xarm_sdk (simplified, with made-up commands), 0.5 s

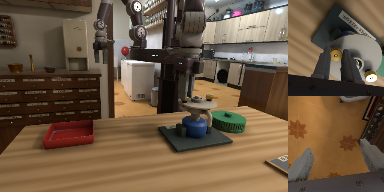R 321 -261 226, 0 0 -100, 0 100 0, 94. L 405 444 165, 0 0 -100, -100 1 0, 24. Base. Camera 873 718 305, -68 -68 -27, -72 70 3
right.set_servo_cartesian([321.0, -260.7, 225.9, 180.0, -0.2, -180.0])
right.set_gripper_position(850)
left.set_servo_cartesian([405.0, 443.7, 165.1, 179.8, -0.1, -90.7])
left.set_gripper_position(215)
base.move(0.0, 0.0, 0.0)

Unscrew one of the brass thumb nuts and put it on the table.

right.set_servo_cartesian([321.1, -260.5, 226.0, 179.9, -0.2, -180.0])
left.set_servo_cartesian([405.7, 444.9, 165.3, 179.7, 0.0, -27.1])
left.set_gripper_position(4)
base.move(-0.1, 0.0, 0.0)
